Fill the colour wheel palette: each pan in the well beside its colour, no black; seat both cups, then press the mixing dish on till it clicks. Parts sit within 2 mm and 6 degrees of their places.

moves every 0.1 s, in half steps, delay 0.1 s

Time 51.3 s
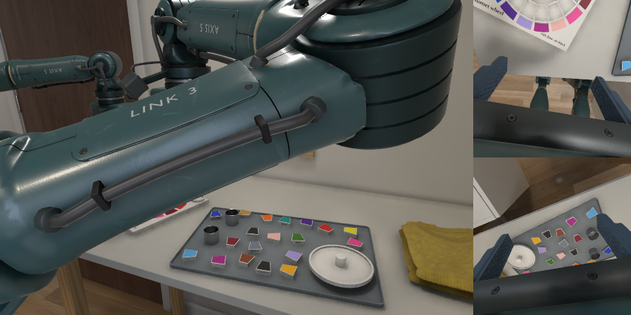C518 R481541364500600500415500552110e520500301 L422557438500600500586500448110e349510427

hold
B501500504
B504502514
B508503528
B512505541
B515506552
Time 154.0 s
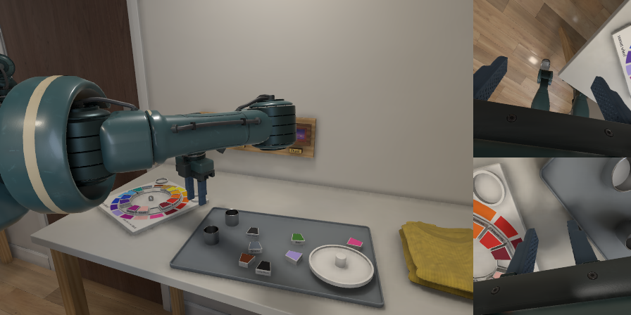C518 R472595446500600500573500432039e514528388 L345557459500600500600500504110e290510410

R609500457500496500500
R611502455500496500500
R613500457500496498500
R613500457498496498500
R611500457498496500500
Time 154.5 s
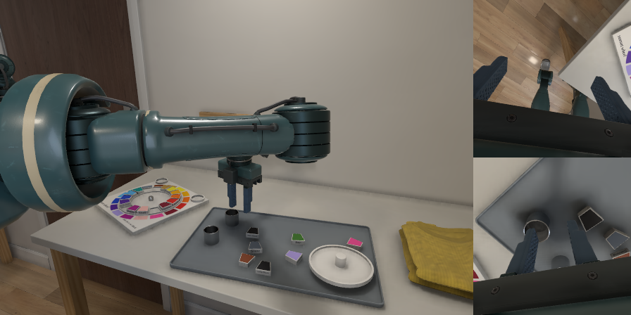C518 R503595435500600500576500435039e523526365 L345557459500600500600500504110e290510410

R611500457500494500500
R613500457
R613500457500496498500
R613500457500494498500
R611502457
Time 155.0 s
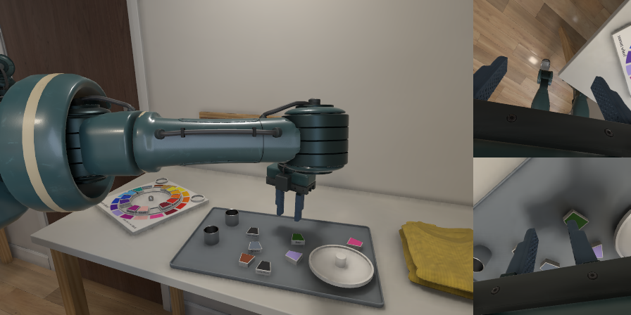C518 R533595423499600500579500438039e524525350 L345557459500600500600500504110e290510410

R613502457498496498500
R609504459498494498500
R601504462
R581506468500496500500
R556508479
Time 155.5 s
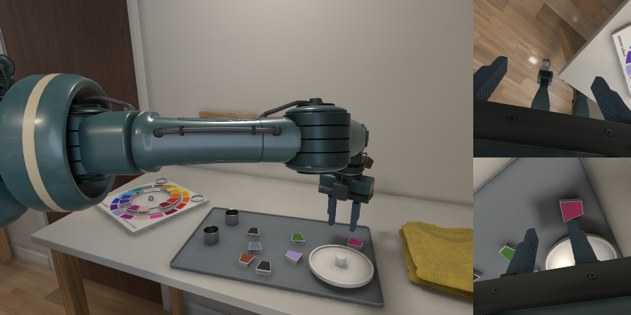C518 R562596411499600499581500441039e524525348 L345557459500600500600500504110e290510410

R530508489500498498500
hold
hold
R500500500
hold
R500510500
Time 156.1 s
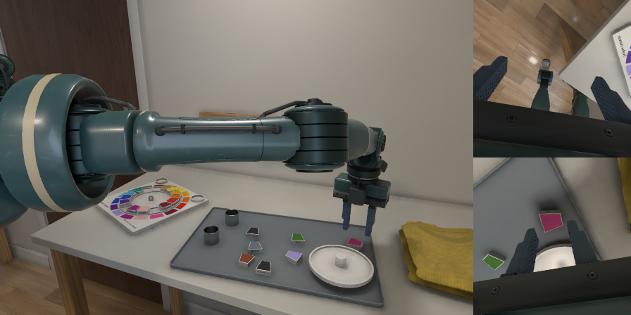C518 R568597409500600499582500443039e524525350 L345557459500600500600500504110e290510410

R498528500
R498538498
R500534498
R500526500
R500516500
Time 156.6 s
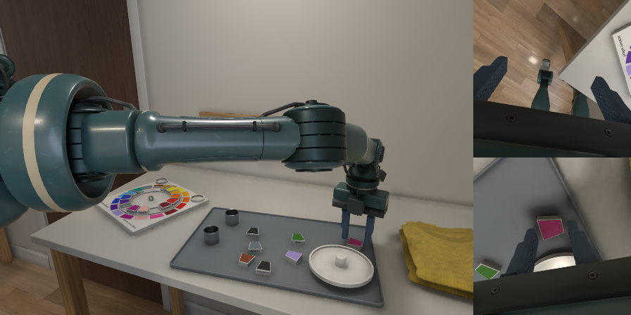C518 R568604409500600499582500443039e524526352 L345557459500600500600500504110e290510410

R500508500
hold
hold
R500500500500500500489
hold
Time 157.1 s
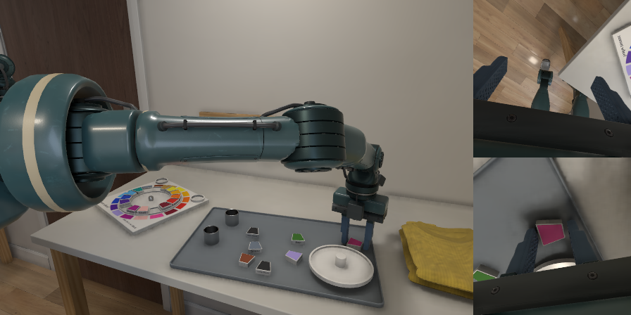C518 R568607409500600499582500443039e524526353 L345557459500600500600500504110e290510410

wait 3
R500500500500500500497
hold
hold
R500478500
R498456500
R488450504500494500500
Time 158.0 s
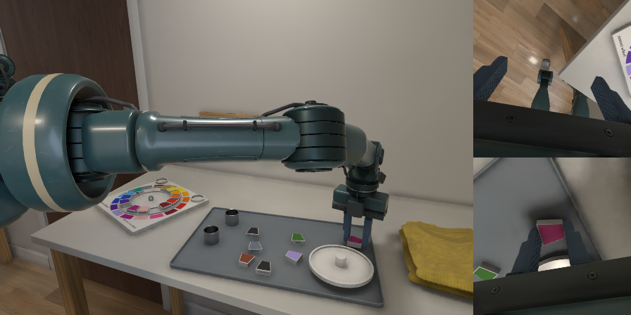C518 R568605409500600499582500443030e524526353 L345557459500600500600500504110e290510410

R472458511500484500500
R444470519500470500500
R419478528500456500500
R399488534500444500500
R389498537498438502500
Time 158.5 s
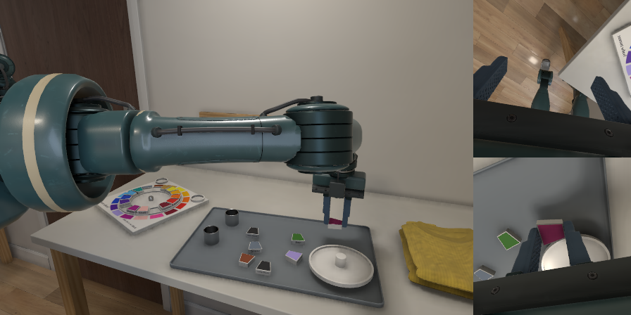C518 R553594414501600500594499467030e524524347 L345557459500600500600500504110e290510410

R385502537498436502500
R383500539500434502500
R383500539500434502500
R385500539500436502500
R387502539498436502500
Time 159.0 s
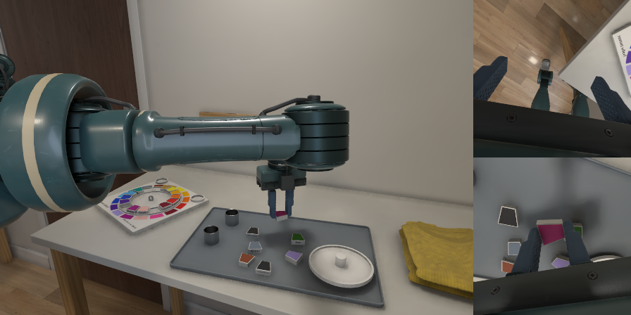C518 R522594425501600499596499528030e524524350 L345557459500600500600500504110e290510410

R385502539498436502500
R385500539500436502500
R385500539500436502500e490512570
R385500539500436500500e484508578
R387500539500436500500
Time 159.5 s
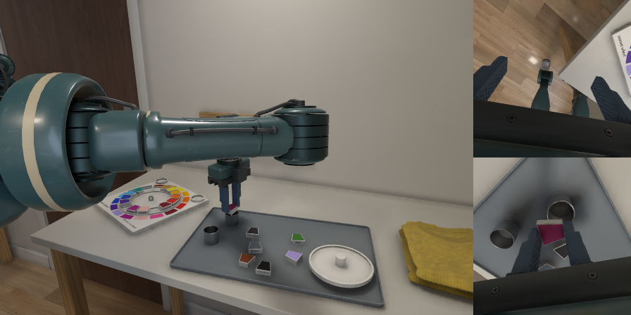C518 R494594434501600499567500574030e523528366 L345557459500600500600500504110e290510410

R387500539500436502500
R385500539500436502500
R387500537500436500500
R387502539500436500500
R391504539500438502500e436504586
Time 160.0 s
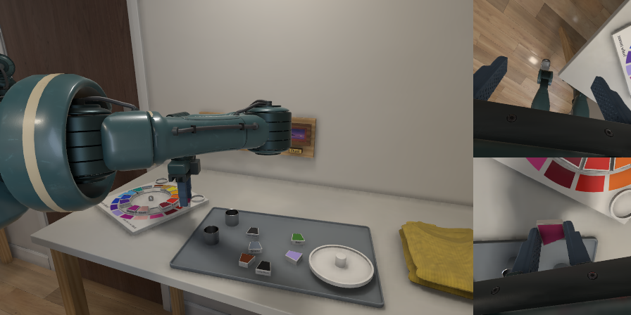C518 R459594446501600499506501600030e513531390 L345557459500600500600500504110e290510410

R397506534500442502500
R419510528502454502500
R442516519502468500500
R470522509500484500500
R490522502
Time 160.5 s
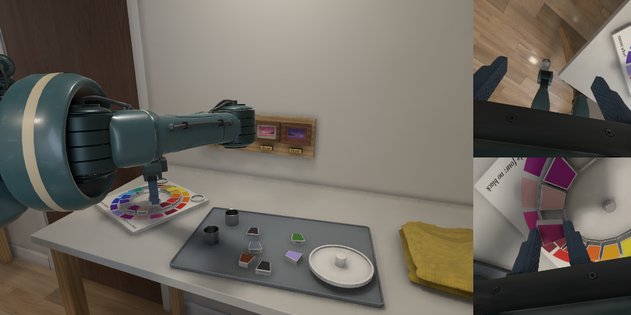C518 R437597453501600500463501593030e497533408 L345557459500600500600500504110e290510410

R500514500
hold
hold
hold
R504508502502498502500
R504516504
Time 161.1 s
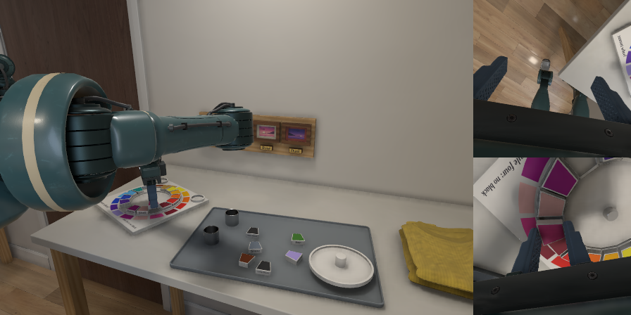C518 R436600453501600500463500593030e496535409 L345557459500600500600500504110e290510410

R504518502
R500514500
R500510500
R500508500
hold
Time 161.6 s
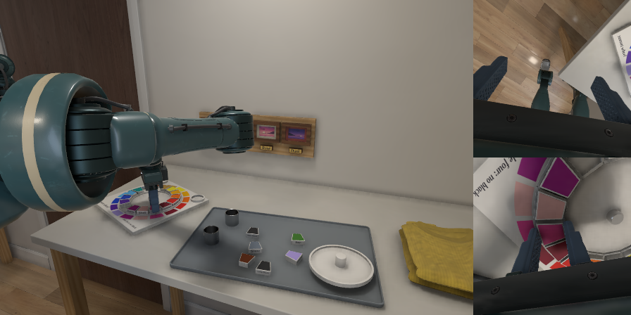C518 R437604454500600500462500593030e496536408 L345557459500600500600500504110e290510410

hold
R500502500500500500509
hold
hold
hold
R500498500
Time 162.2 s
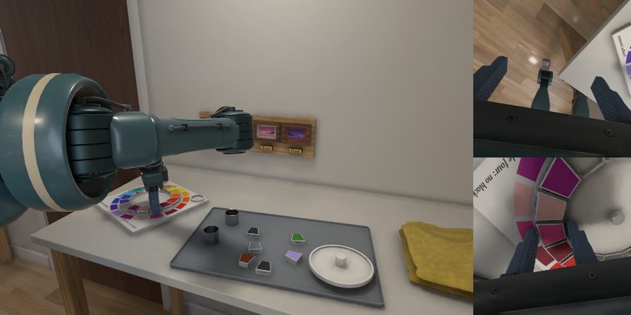C518 R437604454500600500462500593039e496537408 L345557459500600500600500504110e290510410

R500484500
R502470500
R510466494500498500500
R524472485500496500500
R547478471500490500500
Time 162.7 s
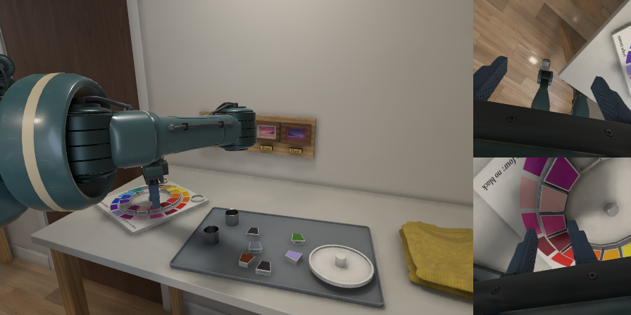C518 R438598453500600501461499592039e498535408 L345557459500600500600500504110e290510410

R573484458500486500500
R591492446498484500500
R597498440498484500500
R601500438498482500500
R603500440500482500500
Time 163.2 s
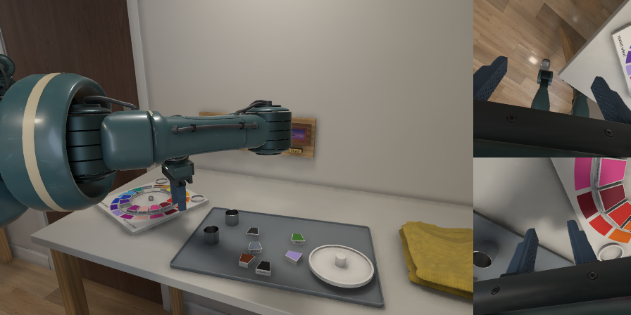C518 R461596440500600500449499586039e513531390 L345557459500600500600500504110e290510410

R603500440500482500500
R603500440498482500500
R601500440498482500500
R601502440500480500500
R603502440500480500500
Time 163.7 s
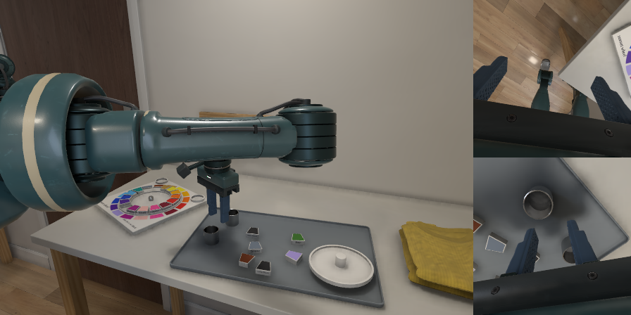C518 R489596423499600500435499576039e524526360 L345557459500600500600500504110e290510410

R603500440500482498500e500484406
R603500440500482498500e492488416
R601502442500482500500e488488426
R597506444498482500500e489492438
R585508450498484498500
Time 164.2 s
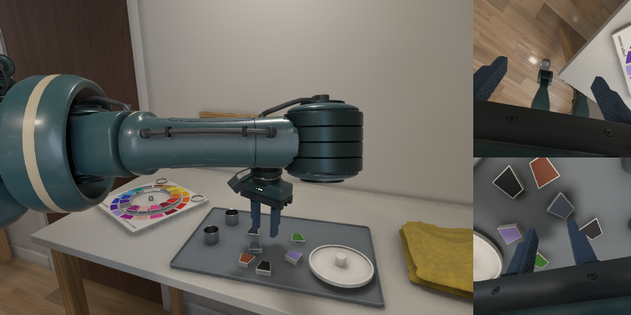C518 R517596406499600500423499563039e523522335 L345557459500600500600500504110e290510410

R561508465500488498500
R537508477500492500500
R518504490
hold
hold
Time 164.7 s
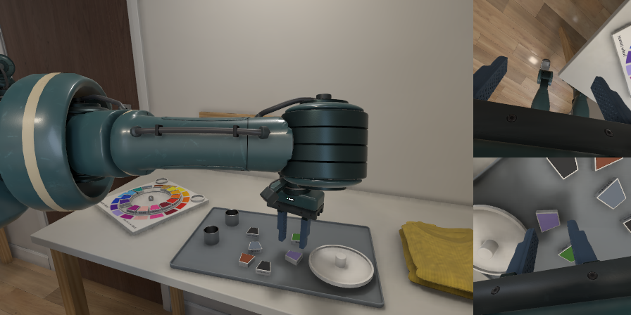C518 R529598399499600500418499557039e521520327 L345557459500600500600500504110e290510410

hold
R500520498500502498500
R502538494
R502538494500500498500
R502528498
R500520500
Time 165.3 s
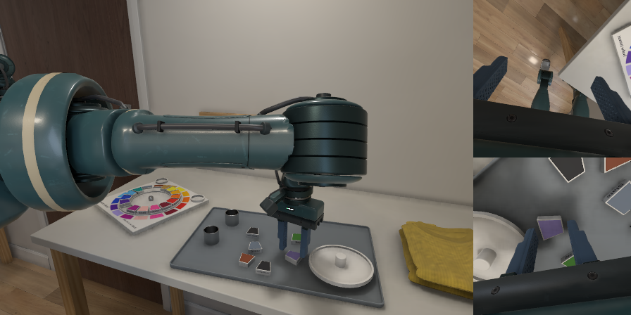C518 R529604398500600500418500557039e521520329 L345557459500600500600500504110e290510410

R500512500
hold
hold
R500500500500500500489
hold
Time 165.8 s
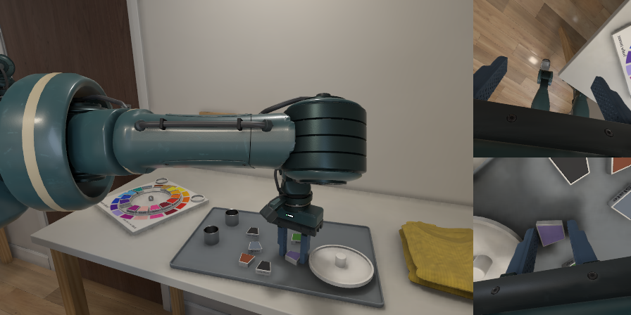C518 R529607398501600500418501557039e522520330 L345557459500600500600500504110e290510410

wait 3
R500500500500500500497
hold
hold
R500478500
R500456502
R496452502500502500500e496500484
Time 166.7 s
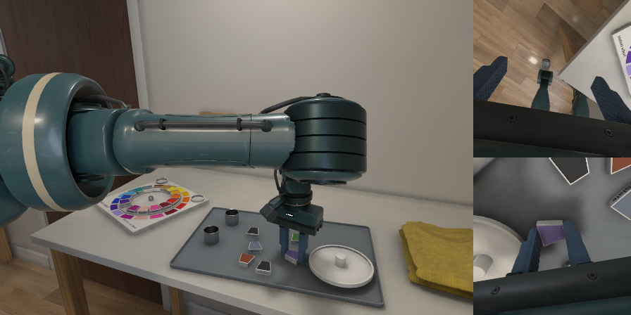C518 R529605398501600500418501557030e521520329 L345557459500600500600500504110e290510410

R488458506500506500500e498508490
R468468517500516500500
R443480531500526500500
R415490546500536500500
R395496555500546502500
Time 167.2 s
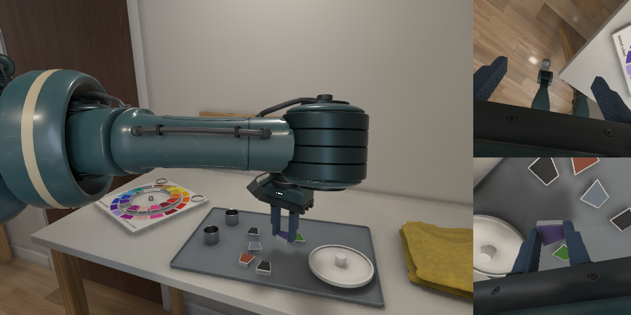C518 R522595402501600500425501566030e521521329 L345557459500600500600500504110e289509410

R387498559500550502500e512518580
R385500561500552500500
R385500561500552500500
R385500561500552502500
R385500559500552502500
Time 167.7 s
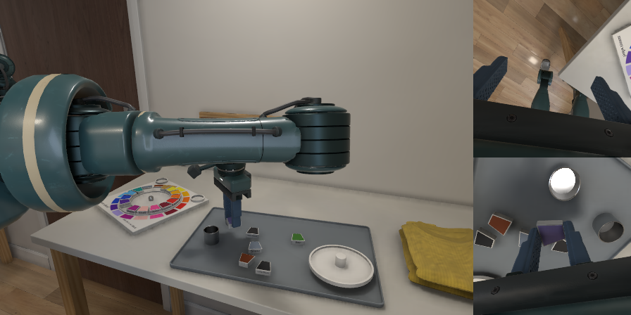C518 R492594418501600500462501593030e524525352 L345557459500600500600500504110e290510410

R387500561500552502500
R387500561500552500500e463514623
R385500561500554500500e451510621
R387498561502552500500e441512613
R385500561502552502500e431518606
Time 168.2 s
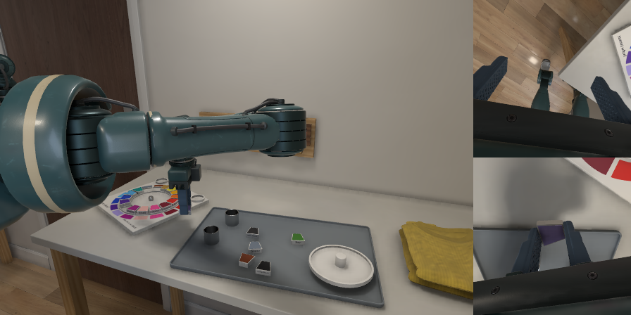C518 R461594435501600499510501600030e516530385 L345557459500600500600500504110e290510410

R385500563502552502500e422518598
R387500561500552500500e412512592
R389502561500550500500
R395506557502546500500
R419512544502536500500
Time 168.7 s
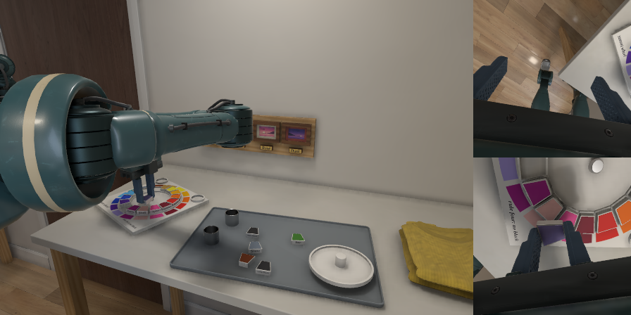C518 R430594451500600499555501583030e493534412 L345557459500600500600500504110e290510410

R445516531502526502500
R472520517502514502500
R490520506
R498512502502502500500
R500504500
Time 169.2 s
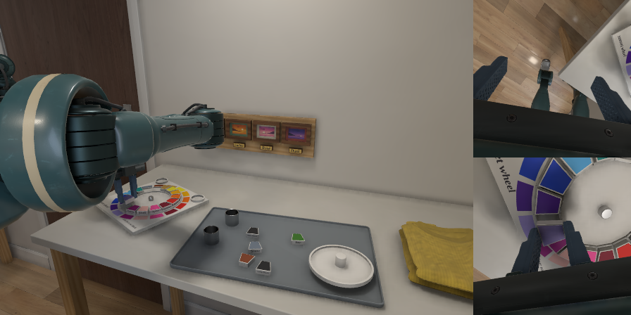C518 R416599459500600500571500570030e480537419 L345557459500600500600500504110e290510410

hold
hold
R500512496498498500500
R498522492
R498522494
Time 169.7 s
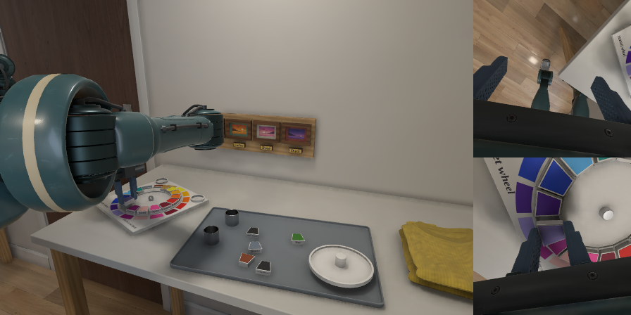C518 R416600458500600500571500570030e480538419 L345557459500600500600500504110e290510410

R500516498
R500510500
R500510500
hold
hold
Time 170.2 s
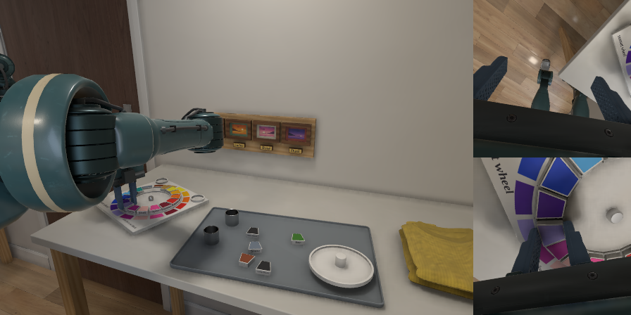C518 R416603457500600500571500570030e480539419 L345557459500600500600500504110e290510410

R502504500
R502498500
R500496500
R498494500
R498494500
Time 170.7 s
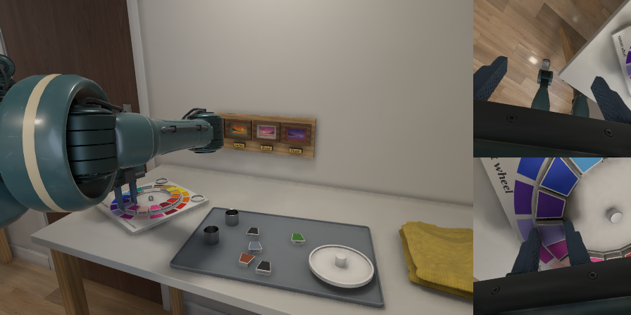C518 R416603457500600500571500570030e480539419 L345557459500600500600500504110e290510410

hold
hold
hold
R500504502500500498500
R500508502
R500510500
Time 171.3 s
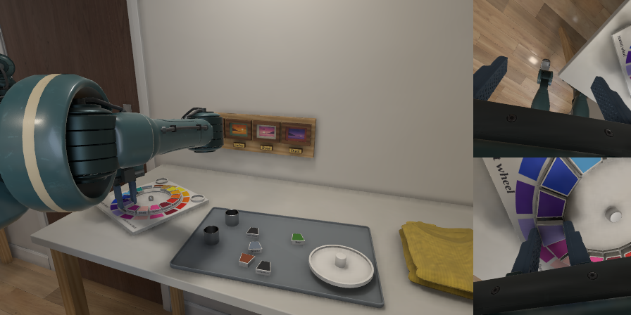C518 R416603458500600500571500570030e480539419 L345557459500600500600500504110e290510410

R500510500
hold
hold
hold
R502502500500500500509
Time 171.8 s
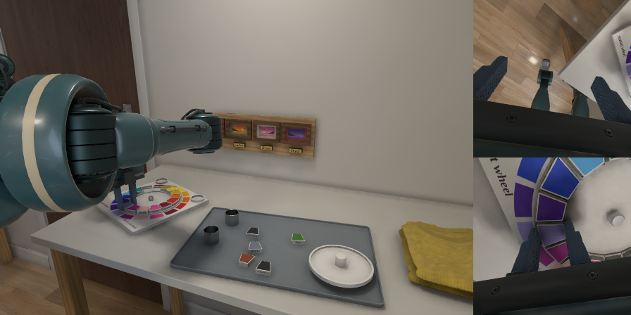C518 R415604458500600500571500570030e479540419 L345557459500600500600500504110e290510410

hold
hold
hold
R498492500
R498476500
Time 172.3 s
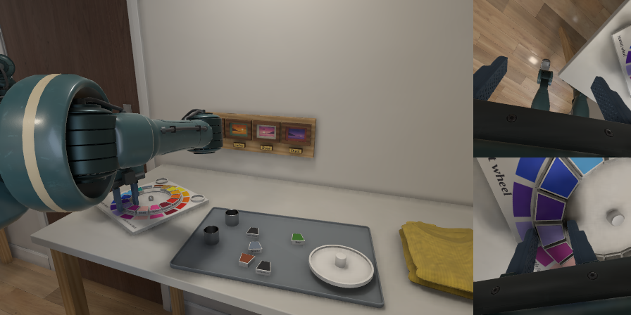C518 R416604458500600500571500570039e479540419 L345557459500600500600500504110e290510410

R504466496
R514468490500498500500
R533474475500496500500
R559482459498492500500
R579488444498490500500
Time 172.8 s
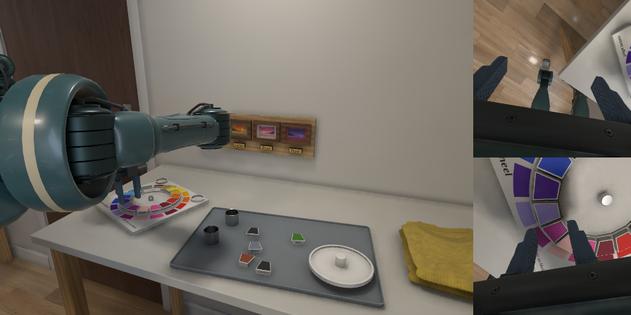C518 R421597454500600500569500572039e484536417 L345557459500600500600500504110e290510410

R590494436500490500500
R596498432500488500500
R596500430498488500500
R596500430498488500500
R596500430498488500500
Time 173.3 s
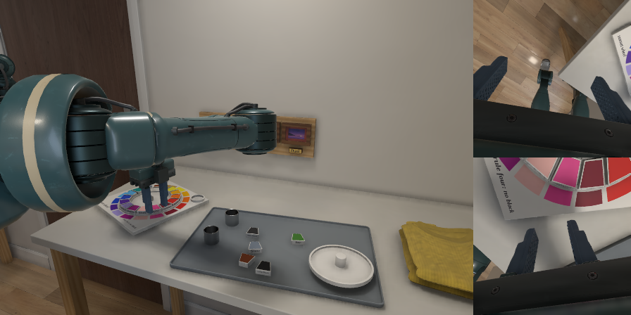C518 R446595436500600500561500579039e507534398 L345557459500600500600500504110e290510410

R596500430498488500500
R596500430500488500500
R596500432500488500500
R596500432500488500500
R596500432498490500500
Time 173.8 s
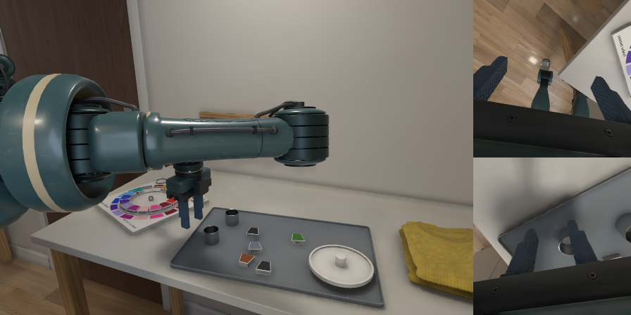C518 R473595417500600500551500586039e523528366 L345557459500600500600500504110e290510410

R596502432498490500500
R592502434500488500500e491476380
R587504438500488500500
R571508452500492500500
R549510467500494498500
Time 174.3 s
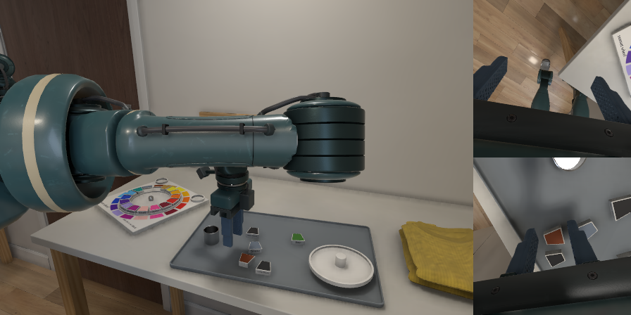C518 R496596401499600500543500590039e522521333 L345557459500600500600500504110e290510410

R528506483
R510502494
hold
hold
R500522500498500500500
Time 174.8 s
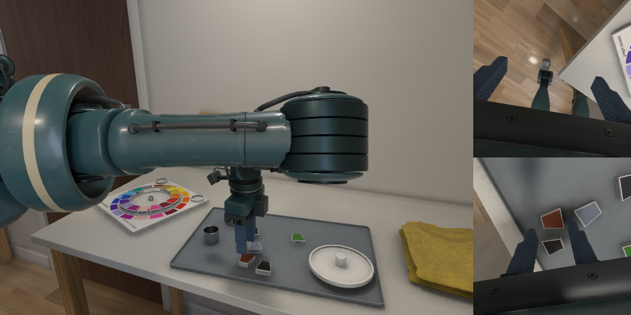C518 R503597396500600500541500591039e520518326 L345557459500600500600500504110e290510410

R500542498
R500542500
R500530500
R500518500
R500510500
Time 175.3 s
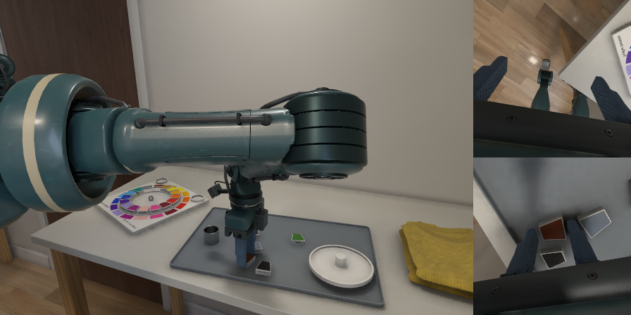C518 R503606396500600499541501591039e522519330 L345557459500600500600500504110e290510410

R500506500
hold
hold
R500498500500500500489
hold
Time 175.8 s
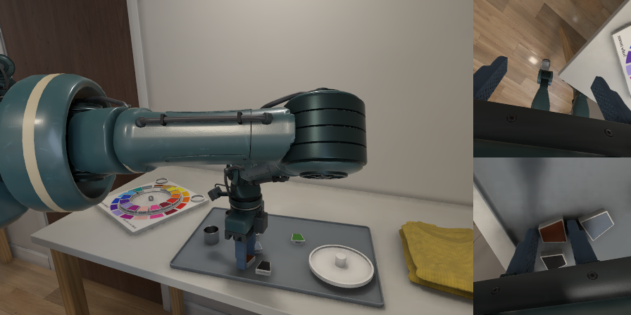C518 R503607396500600499541501591039e522519331 L345557459500600500600500504110e290510410

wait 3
R500500500500500500497
hold
hold
R500478500e498504484
R500456502
R492452510500498500500
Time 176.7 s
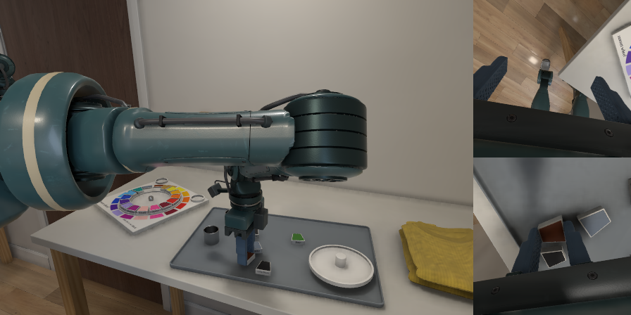C518 R503603396500600499541501591030e521519330 L345557459500600500600500504110e290510410

R481460522500496500500
R463470549500494500500
R446478573500492500500
R432488592500488500500
R424496598500488500500
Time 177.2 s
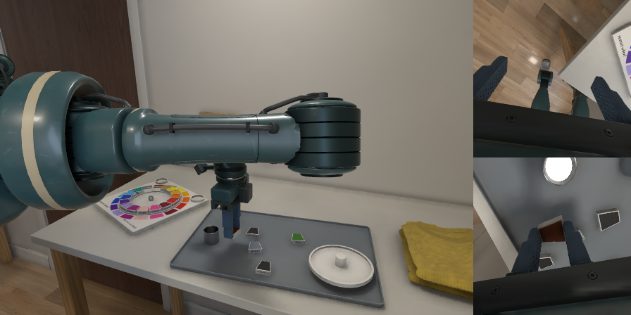C518 R493594408500600500536500593030e523522339 L345557459500600500600500504110e289510410

R420500602500488500500
R420502604500486500500
R422500602500486500500
R422500602502488500500
R420500604502488500500
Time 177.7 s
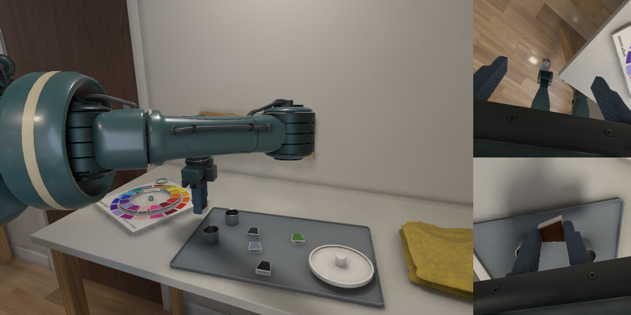C518 R474594434500600499525501597030e520529375 L345557459500600500600500504110e289510410

R420500604502486500500
R420500604502486500500e424508604
R422500604502486500500e416504596
R423498606502486500500e408500588
R423500606502488500500
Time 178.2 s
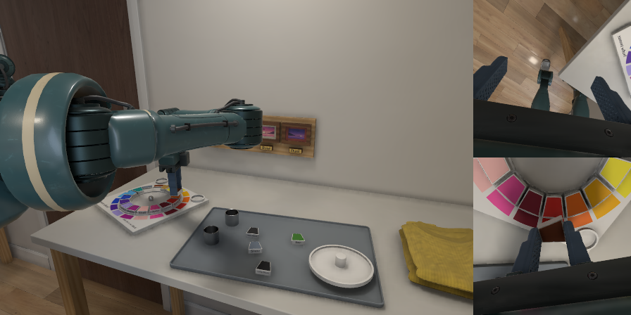C518 R450594465500600499512501599030e501533405 L345557459500600500600500504110e290510410

R424502604504488500500
R430504596504488500500
R444510577502490500500
R461514555502492500500
R483520528
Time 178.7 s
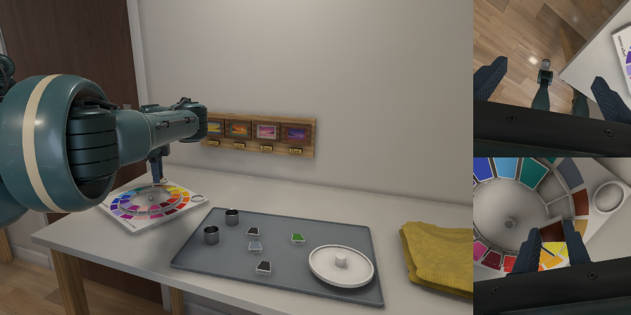C518 R431596488499600498502502600030e471534423 L345557459500600500600500504110e290510410

R496522510
R502516504
hold
R502500500502500498500
hold
